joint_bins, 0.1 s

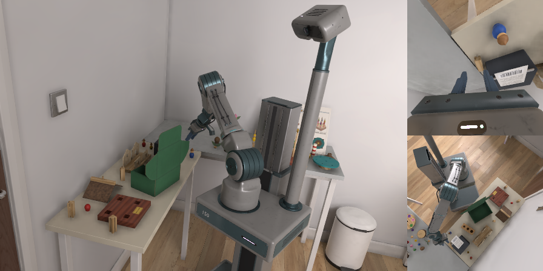R joints 107 49 -28 90 72 43 -96, -259 -579 83, 7 -52 -85, 99 13 0, 38. Torso joints 484. Base. Camera 953 546 758, -71 -60 -37, -67 74 9

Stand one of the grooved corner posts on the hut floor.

131 132 134 124 132 130 116 88 128 128 128 128
